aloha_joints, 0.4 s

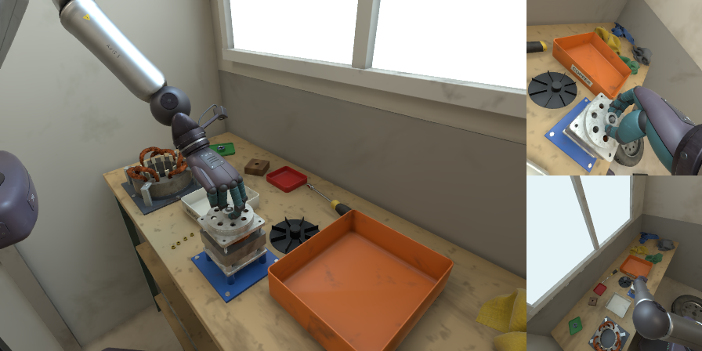R joints -27 51 -51 115 9 14 64, 463 -202 981, 0 -1 -100, 20 -98 1, 21, tips 15 28 124, 24 64 125, 5 63 125, -10 42 57, -22 41 52. Torso joints 798. Base. Camera 221 -652 1360, 51 69 -51, 78 -62 -5
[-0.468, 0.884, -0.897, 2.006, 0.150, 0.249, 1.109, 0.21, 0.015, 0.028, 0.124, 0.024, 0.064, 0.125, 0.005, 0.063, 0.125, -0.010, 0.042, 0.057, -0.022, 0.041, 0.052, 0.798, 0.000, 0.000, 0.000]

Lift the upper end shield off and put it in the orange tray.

[-0.518, 0.801, -0.970, 2.008, 0.115, 0.328, 1.084, 0.06, 0.017, 0.050, 0.117, 0.022, 0.052, 0.121, 0.005, 0.053, 0.121, -0.010, 0.042, 0.056, -0.021, 0.041, 0.051, 0.798, 0.000, 0.000, 0.000]
